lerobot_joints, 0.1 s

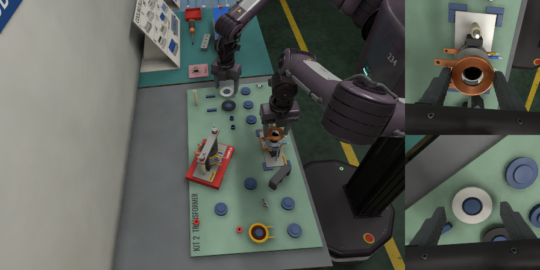R joints 108 46 -126 89 -67 12 72, 522 -295 827, 0 0 -100, -87 49 0, 73. L joints 115 13 -112 112 -66 17 -82, 385 4 891, 0 0 -100, -100 -1 0, 57. Torso joints 659. Base. Camera 587 587 1659, 4 -61 -79, -100 4 -9
{"right_j1.pos": 107.7, "right_j2.pos": 45.7, "right_j3.pos": -125.8, "right_j4.pos": 89.5, "right_j5.pos": -66.9, "right_j6.pos": 12.4, "right_j7.pos": 71.9, "right_grip.pos": 66, "left_j1.pos": 115.1, "left_j2.pos": 12.6, "left_j3.pos": -112.3, "left_j4.pos": 111.5, "left_j5.pos": -65.7, "left_j6.pos": 16.9, "left_j7.pos": -82.0, "left_grip.pos": 52, "t1.pos": 659.1, "forward.pos": 0.0, "left.pos": 0.0, "turn_left.pos": 0.0}

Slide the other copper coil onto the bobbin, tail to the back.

{"right_j1.pos": 106.2, "right_j2.pos": 45.5, "right_j3.pos": -125.9, "right_j4.pos": 88.9, "right_j5.pos": -65.8, "right_j6.pos": 11.7, "right_j7.pos": 71.9, "right_grip.pos": 66, "left_j1.pos": 113.8, "left_j2.pos": 12.2, "left_j3.pos": -113.2, "left_j4.pos": 111.2, "left_j5.pos": -65.0, "left_j6.pos": 15.3, "left_j7.pos": -81.9, "left_grip.pos": 43, "t1.pos": 659.1, "forward.pos": 0.0, "left.pos": 0.0, "turn_left.pos": 0.0}
